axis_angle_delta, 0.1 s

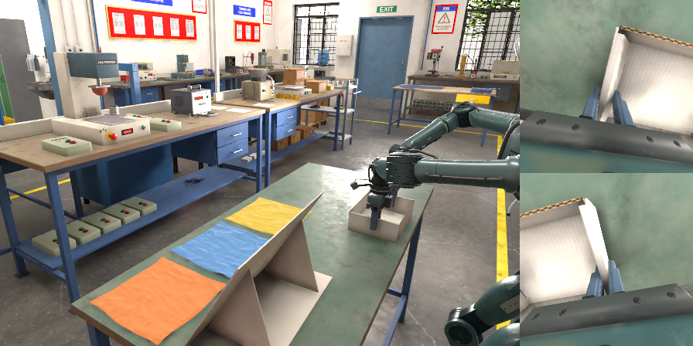R 462 -238 38, 0 0 -100, -1 -100 0, 9. L 467 -4 42, 0 6 -100, -1 -100 -6, 23. Base. Camera 214 1141 621, 50 -80 -33, -84 -54 1

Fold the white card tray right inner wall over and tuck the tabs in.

right position: 0.0 0.1 -0.2; rotation: 0.98 0.16 0.15 0.3; gripper: 0.7
left position: 0.0 0.3 0.0; rotation: -1.00 0.07 0.00 1.3; gripper: 1.8
base: 0.0 0.0 0.0
